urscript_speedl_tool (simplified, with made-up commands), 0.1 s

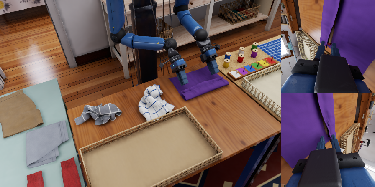R 181 824 915, 30 66 -69, 27 -75 -60, 24. L 365 824 993, 30 66 -68, -26 75 61, 25. Base. Camera 872, -5 70 72, 100 7 0

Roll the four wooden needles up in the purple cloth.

right: speedl(in_tool([-0.002, -0.016, -0.086, 0.38, 0.02, 0.03]), a=5)
right: rq_move(189)
left: speedl(in_tool([0.000, 0.016, -0.084, -0.41, -0.01, 0.00]), a=5)
left: rq_move(188)
set_base([0.000, 0.000, 0.00])
